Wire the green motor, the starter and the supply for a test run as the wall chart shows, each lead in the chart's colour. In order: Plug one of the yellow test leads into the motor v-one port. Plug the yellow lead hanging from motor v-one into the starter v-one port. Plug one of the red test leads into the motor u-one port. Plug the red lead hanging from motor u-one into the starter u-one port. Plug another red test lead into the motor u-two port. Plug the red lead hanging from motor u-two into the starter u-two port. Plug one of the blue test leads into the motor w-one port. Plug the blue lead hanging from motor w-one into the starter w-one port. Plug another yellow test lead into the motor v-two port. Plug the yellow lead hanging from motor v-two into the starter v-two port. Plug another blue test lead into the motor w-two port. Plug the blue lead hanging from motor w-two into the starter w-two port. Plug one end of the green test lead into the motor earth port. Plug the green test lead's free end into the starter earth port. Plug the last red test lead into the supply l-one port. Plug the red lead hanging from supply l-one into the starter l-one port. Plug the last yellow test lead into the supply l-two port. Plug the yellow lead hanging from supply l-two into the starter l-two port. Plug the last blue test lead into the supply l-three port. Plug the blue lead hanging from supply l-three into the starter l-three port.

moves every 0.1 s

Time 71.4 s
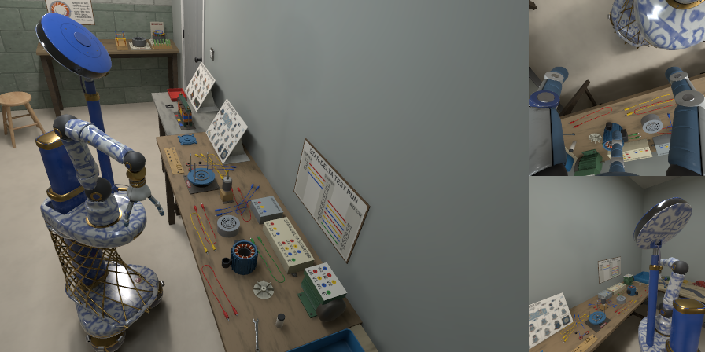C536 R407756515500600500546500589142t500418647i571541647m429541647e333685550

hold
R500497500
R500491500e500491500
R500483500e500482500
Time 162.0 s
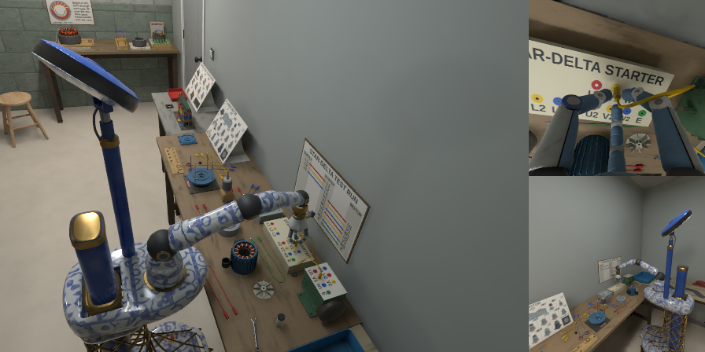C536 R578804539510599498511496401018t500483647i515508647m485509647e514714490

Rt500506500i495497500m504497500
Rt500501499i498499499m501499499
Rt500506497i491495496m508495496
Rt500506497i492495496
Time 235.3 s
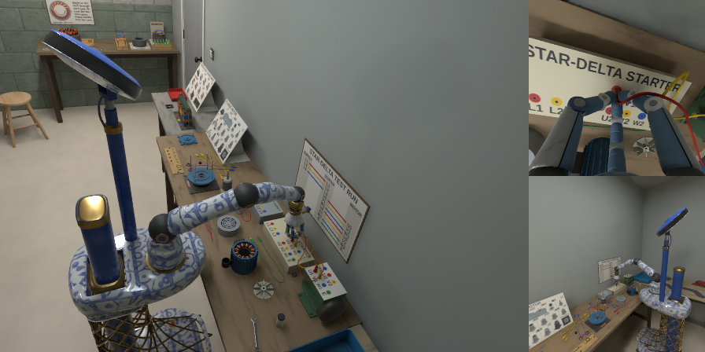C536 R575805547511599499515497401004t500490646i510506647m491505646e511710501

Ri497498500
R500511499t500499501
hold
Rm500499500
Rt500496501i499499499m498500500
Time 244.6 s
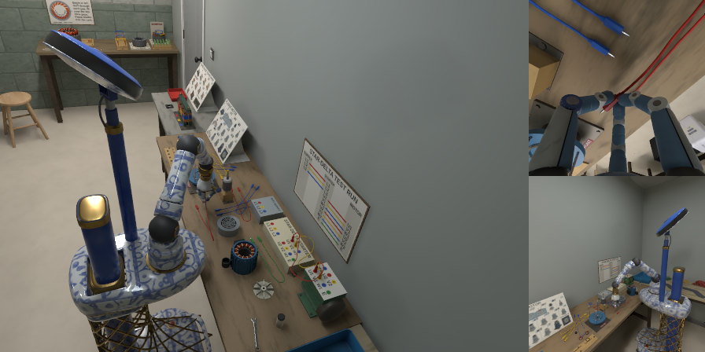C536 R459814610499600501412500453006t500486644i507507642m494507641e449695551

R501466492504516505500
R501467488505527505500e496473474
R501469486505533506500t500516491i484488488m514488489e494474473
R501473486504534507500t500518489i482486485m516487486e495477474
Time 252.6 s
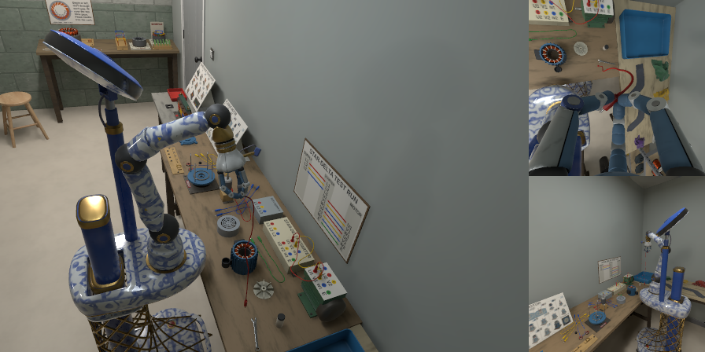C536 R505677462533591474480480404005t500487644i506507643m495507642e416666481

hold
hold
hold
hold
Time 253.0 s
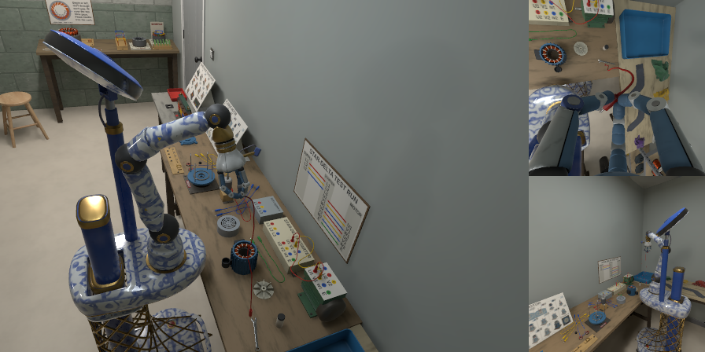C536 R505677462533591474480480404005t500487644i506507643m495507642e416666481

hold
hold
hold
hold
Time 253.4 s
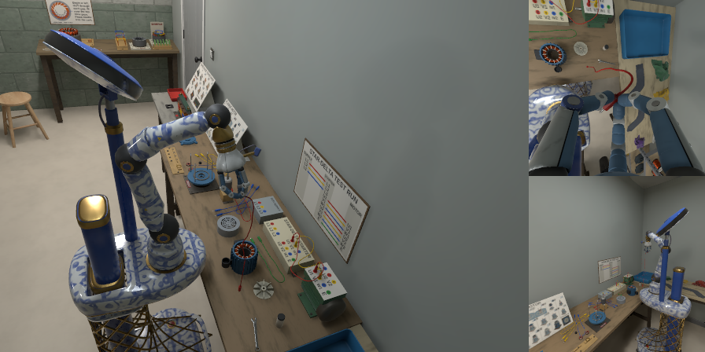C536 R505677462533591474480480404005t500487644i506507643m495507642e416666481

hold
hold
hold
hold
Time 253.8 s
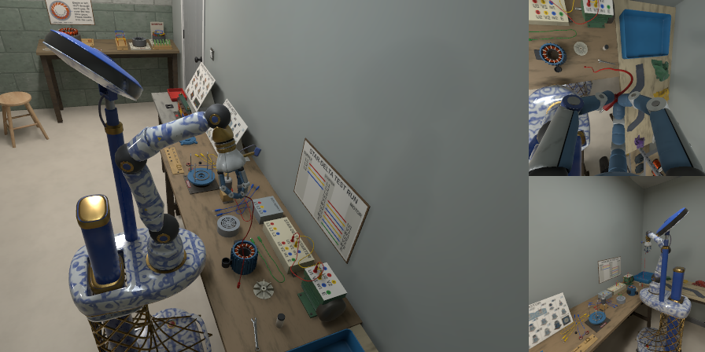C536 R505677462533591474480480404005t500487644i506507643m495507642e416666481

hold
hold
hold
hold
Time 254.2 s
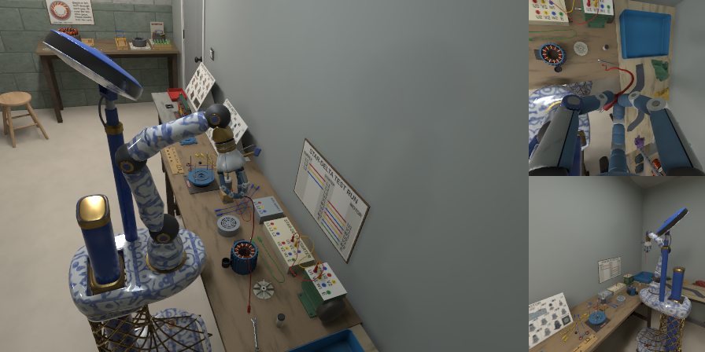C536 R505677462533591474480480404005t500487644i506507643m495507642e416666481

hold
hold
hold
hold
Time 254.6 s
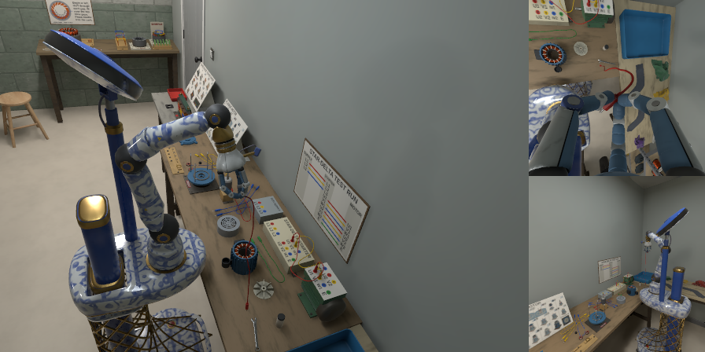C536 R505677462533591474480480404005t500487644i506507643m495507642e416666481

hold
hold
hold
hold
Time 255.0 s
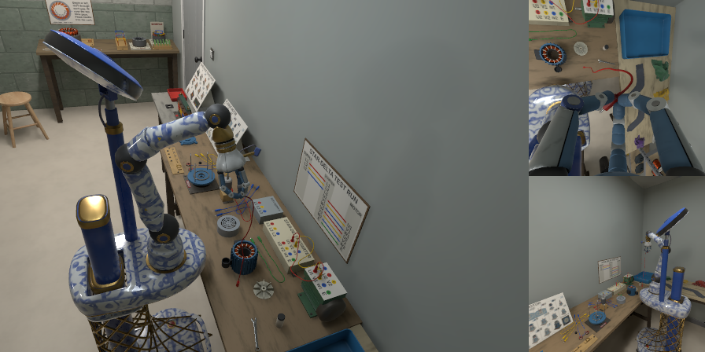C536 R505677462533591474480480404005t500487644i506507643m495507642e416666481

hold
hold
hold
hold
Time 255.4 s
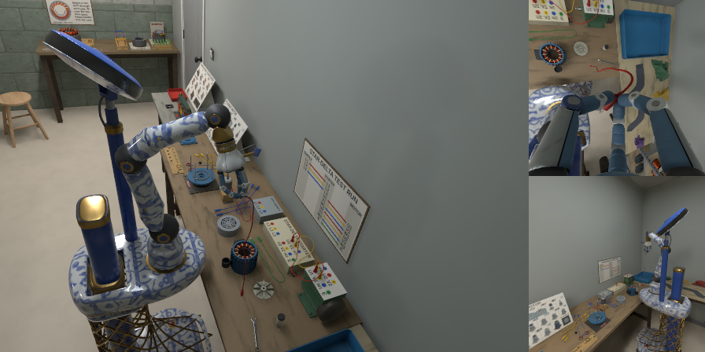C536 R505677462533591474480480404005t500487644i506507643m495507642e416666481

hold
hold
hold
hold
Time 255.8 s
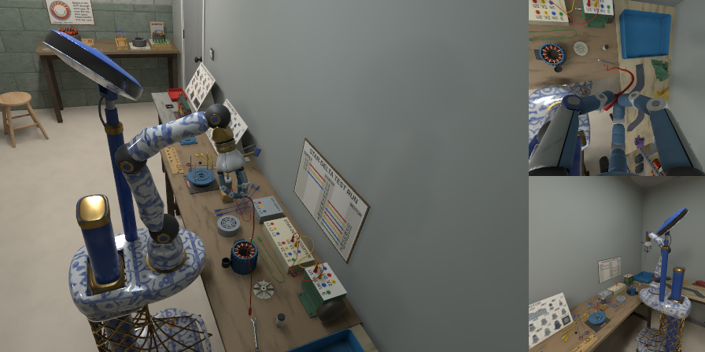C536 R505677462533591474480480404005t500487644i506507643m495507642e416666481

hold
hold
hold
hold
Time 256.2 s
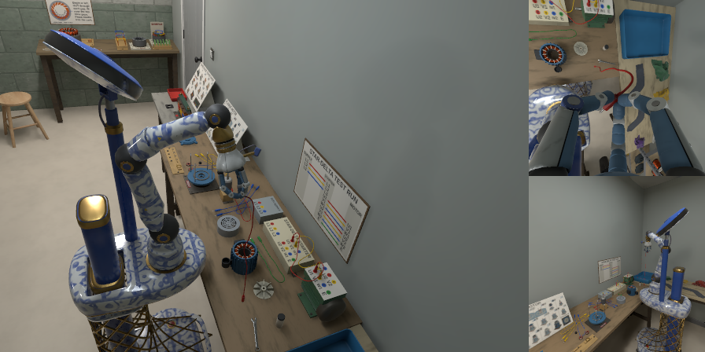C536 R505677462533591474480480404005t500487644i506507643m495507642e416666481

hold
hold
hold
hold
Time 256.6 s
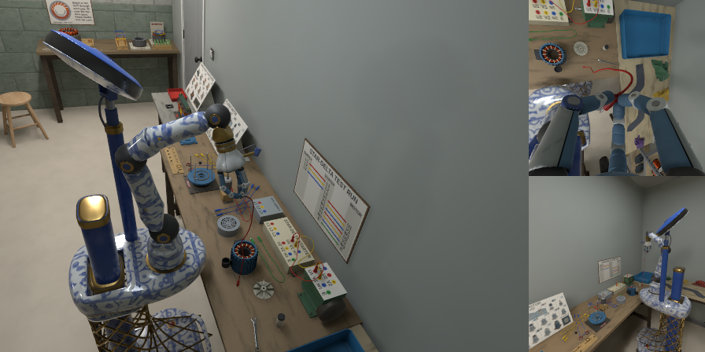C536 R504677462533591474480480404005t500487644i506507643m495507642e416666481

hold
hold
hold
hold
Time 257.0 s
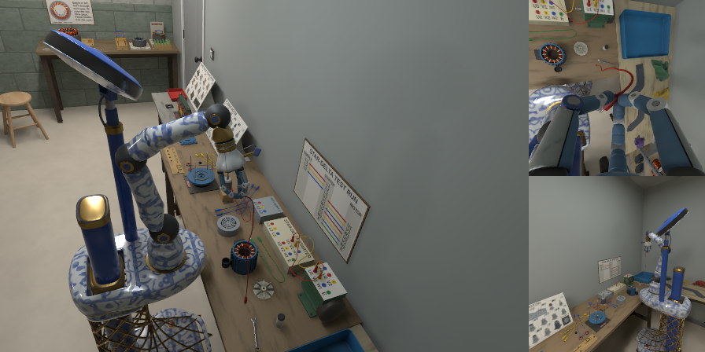C536 R505677462533591474480480404005t500487644i506507643m495507642e416666481

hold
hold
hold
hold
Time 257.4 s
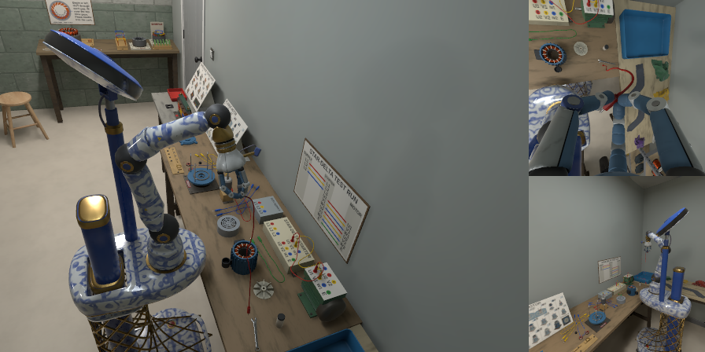C536 R505677462533591474480480404005t500487644i506507643m495507642e416666481

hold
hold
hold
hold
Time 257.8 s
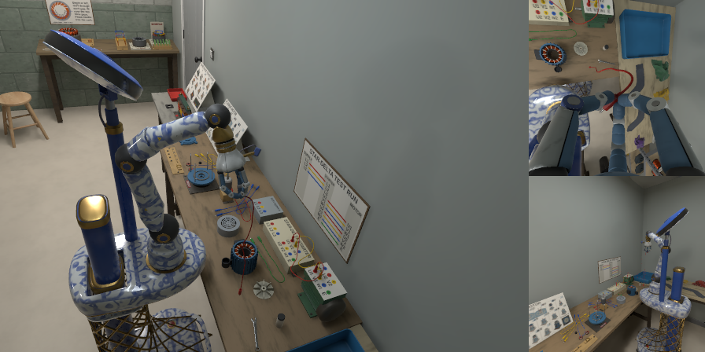C536 R505677462533591474480480404005t500487644i506507643m495507642e416666481

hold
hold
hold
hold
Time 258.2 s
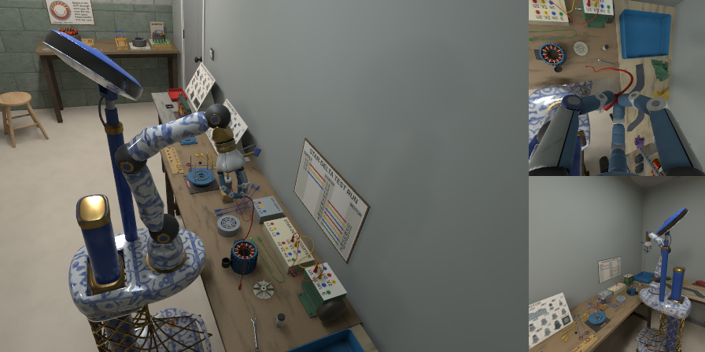C536 R505677462533591474480480404005t500487644i506507643m495507642e416666481

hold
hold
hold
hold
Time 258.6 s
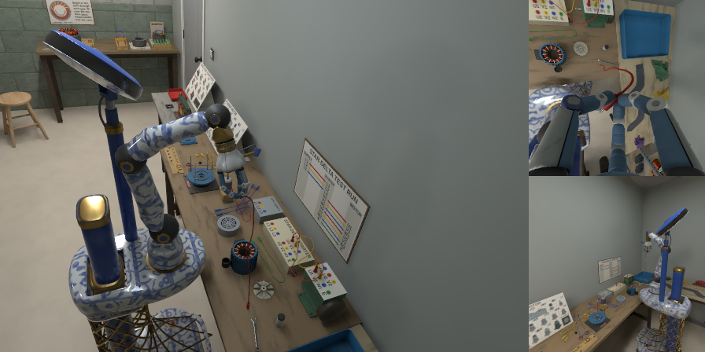C536 R505677462533591474480480404005t500487644i506507643m495507642e416666481

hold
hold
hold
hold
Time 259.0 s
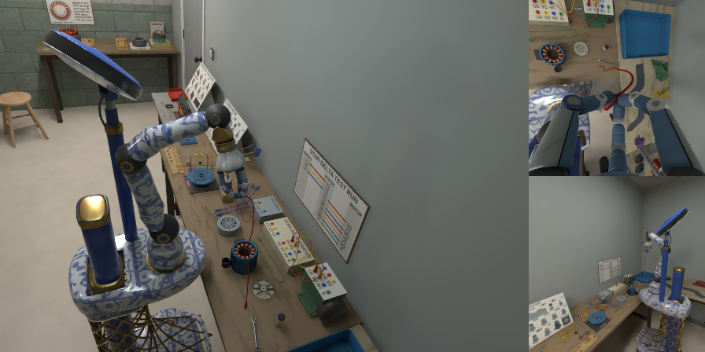C536 R505677462533591474480480404005t500487644i506507643m495507642e416666481

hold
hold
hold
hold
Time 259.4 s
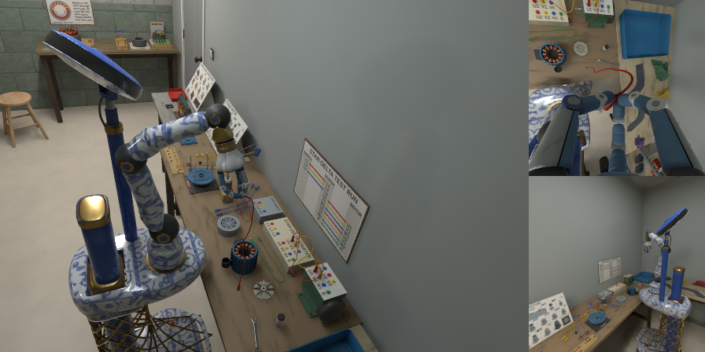C536 R505677462533591474480480404005t500487644i506507643m495507642e416666481

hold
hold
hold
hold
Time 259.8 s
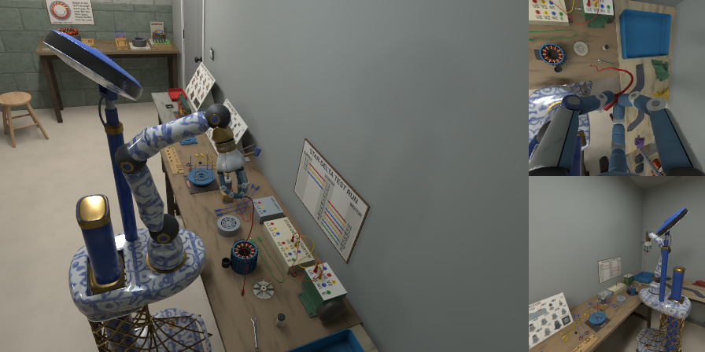C536 R505677462533591474480480404005t500487644i506507643m495507642e416666481

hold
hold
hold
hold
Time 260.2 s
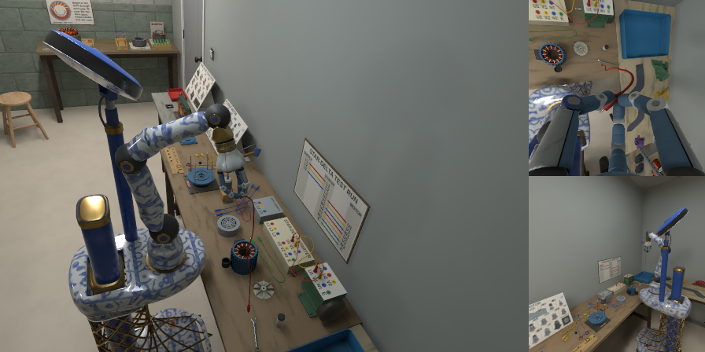C536 R505677462533591474480480404005t500487644i506507643m495507642e416666481

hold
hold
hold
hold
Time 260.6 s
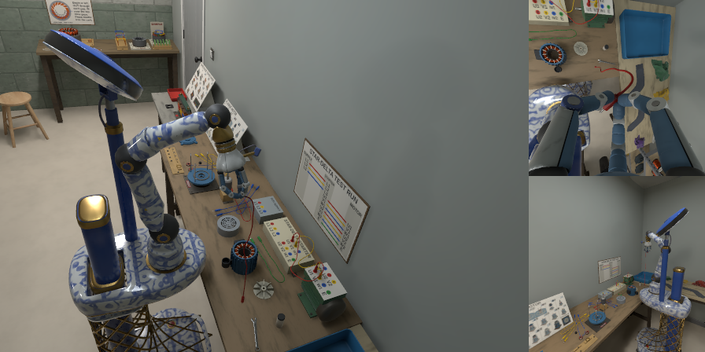C536 R505677462533591474480480404005t500487644i506507643m495507642e416666481

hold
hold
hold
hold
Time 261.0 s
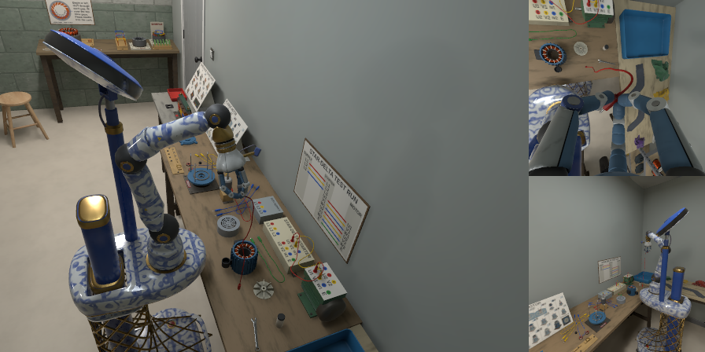C536 R505677462533591474480480404005t500487644i506507643m495507642e416666481

R500513500
R500526499
R500532499t500514492i487489490m512489491
R500529499t500517490i485488487m514488488
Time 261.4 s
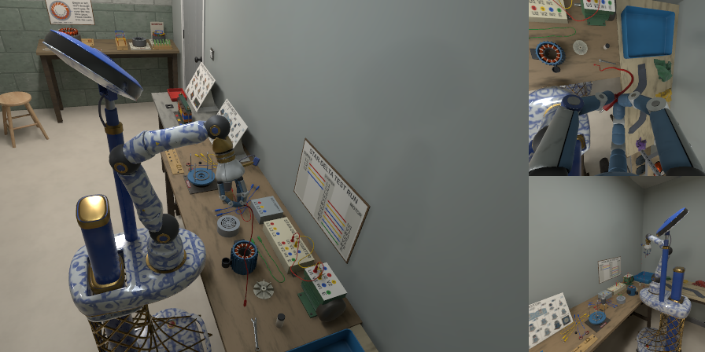C536 R505687462533591474480480404005t500487644i506507643m495507642e412667481

R500522500t500519489i482486485m517486486
R500514500t500519488i481486483m518486484
R500509500t500517490i484487486m515487487
R500508500t500512493i489490491m510490491
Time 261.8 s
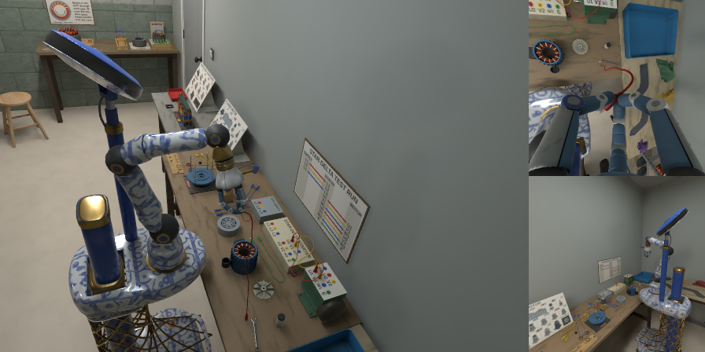C536 R505693461533591474480480404004t500488644i506507643m495507642e409668480

R500508501e497501496
R500509501
R500511500
R500514500500501501500
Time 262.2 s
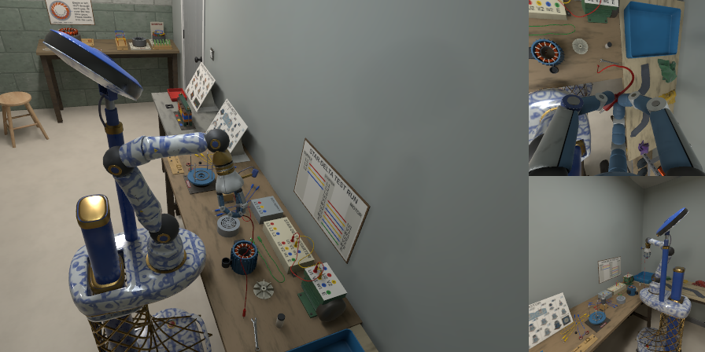C536 R505698462533591474479480404005t500487644i506507643m495507642e407669479

R503520501498504505500
R507526503496506509500
R514534504495506513500
R521539505496503513500
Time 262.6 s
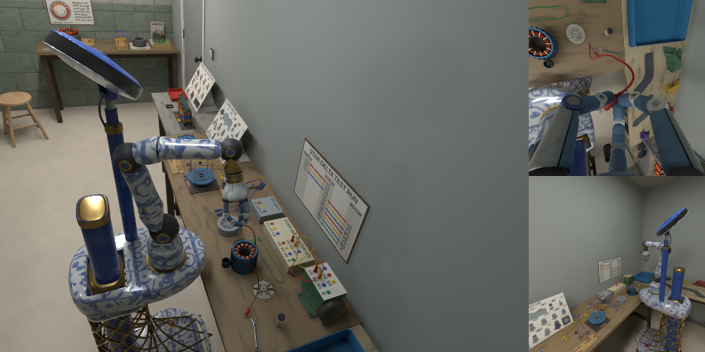C536 R507708462520593468476473407005t500487644i506507643m495507642e415666482

R530537505502496509500
R536531505508489504500t500515492i486489489m513489489
R540525504512484500500t500517490i484487487m515487487
R542522504514481497500t500520488i481486484m518486484
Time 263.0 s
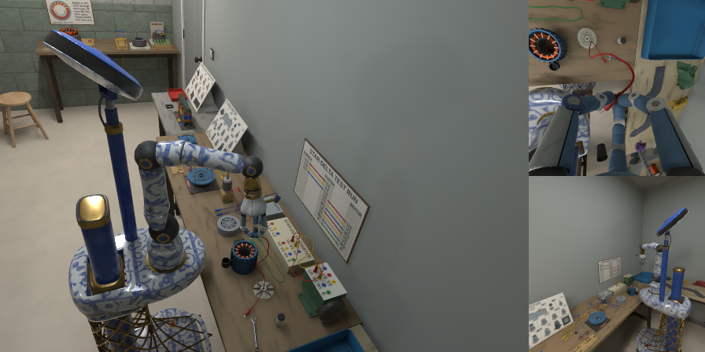C536 R524723465516597481493482402004t500487644i506507643m495507642e431664484

R544520504514479494500
R544520503514479492500t500521488i480485483m519485483
R544520503514479490500
R544520503514479489500
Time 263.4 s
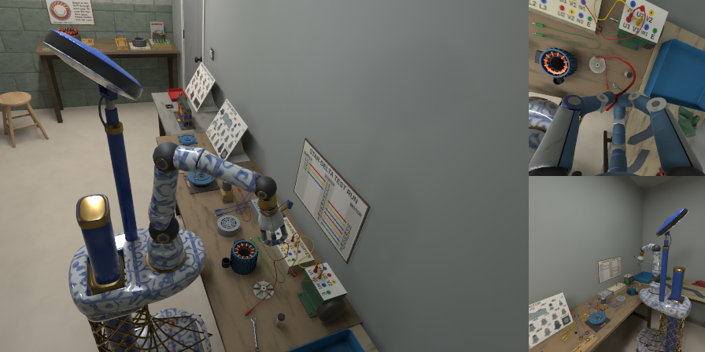C536 R540731467526597503518498402004t500488644i506507643m495508642e445664485

R545520503513479487500
R545520503512480486500
R545520503511480485500
R544520503511481484500
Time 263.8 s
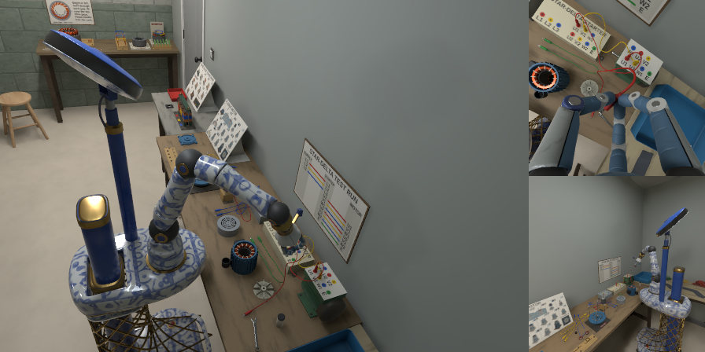C536 R562741469538587531550509414004t500489644i506507643m495508642e463668484

R545520503511482482500
R545520503510483481500
R545520503509483480500
R546521504509484479500
